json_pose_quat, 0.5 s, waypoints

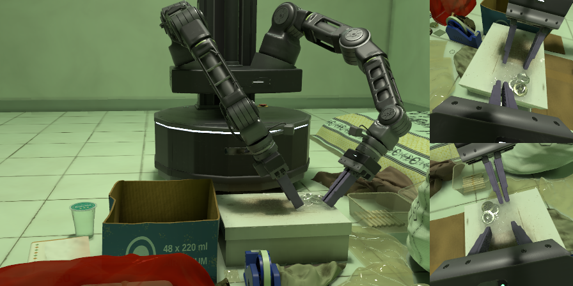R 601 68 118, 1 53 -85, 100 -1 0, 52. L 625 154 118, 7 -64 -76, -100 -7 -4, 6. Camera 1707 -281 511, -97 12 -21, 12 99 1
{"right": {"position": [0.601, 0.068, 0.118], "rotation": [0.193, -0.684, -0.675, -0.196], "gripper": 0.052}, "left": {"position": [0.625, 0.154, 0.118], "rotation": [0.223, 0.681, -0.646, 0.262], "gripper": 0.006}}

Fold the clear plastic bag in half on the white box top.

{"right": {"position": [0.601, 0.068, 0.117], "rotation": [0.192, -0.684, -0.675, -0.196]}, "left": {"position": [0.632, 0.154, 0.117], "rotation": [0.220, 0.682, -0.648, 0.259], "gripper": 0.025}}
